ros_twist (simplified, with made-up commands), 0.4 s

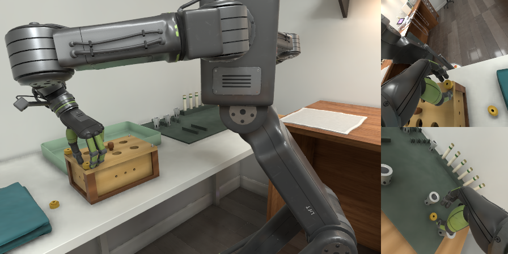R 50 -734 840, 0 0 -100, 98 -20 0, 35, tips 15 22 124, 24 72 125, 6 72 125, -10 40 66, -21 40 59. L 400 175 885, 0 0 -100, 98 -20 0, 32, tips 16 -24 124, 23 -70 125, 6 -70 125, -10 -40 62, -22 -40 56. Base. Camera -26 768 1192, 22 -92 -31, -97 -22 -3

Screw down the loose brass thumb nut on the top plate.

right_twist: {linear: {x: 0.001, y: 0.001, z: 0.001}, angular: {x: 0.00, y: 0.00, z: 0.00}}
right_gripper: {position: 0.035}
right_thumb: {thumb_x: 0.000, thumb_y: 0.000, thumb_z: 0.000}
right_index: {index_x: 0.000, index_y: 0.000, index_z: 0.000}
right_middle: {middle_x: 0.000, middle_y: 0.000, middle_z: 0.000}
right_ring: {ring_x: 0.000, ring_y: 0.000, ring_z: 0.000}
right_little: {little_x: 0.000, little_y: 0.000, little_z: 0.000}
left_twist: {linear: {x: 0.000, y: 0.003, z: 0.004}, angular: {x: -0.01, y: 0.01, z: 1.40}}
left_gripper: {position: 0.031}
left_thumb: {thumb_x: 0.000, thumb_y: 0.000, thumb_z: 0.000}
left_index: {index_x: 0.000, index_y: 0.000, index_z: 0.000}
left_middle: {middle_x: 0.000, middle_y: 0.000, middle_z: 0.000}
left_ring: {ring_x: 0.000, ring_y: 0.001, ring_z: 0.006}
left_little: {little_x: 0.001, little_y: 0.001, little_z: 0.002}
cmd_vel: {linear: {x: 0.000, y: 0.000}, angular: {z: 0.000}}
